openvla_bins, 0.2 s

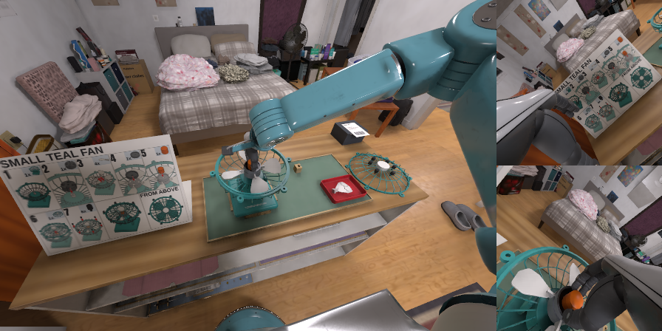R 12 -10 510, 1 70 71, -15 -70 69, 32, tips 15 23 124, 24 71 126, 6 70 125. L -467 144 184, 0 70 72, 25 69 -68, 96, tips 15 12 123, 21 -106 124, 4 -106 125. Base. Head -14 46. Camera 549, 0 -70 -72

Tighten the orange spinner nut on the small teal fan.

128 128 128 128 74 73 85 128 128 128 128 128 128 128 128 128 128 128 128 128 128 128 255 128 128 128 128 128 128 128 128 128 128 128 128 128 128
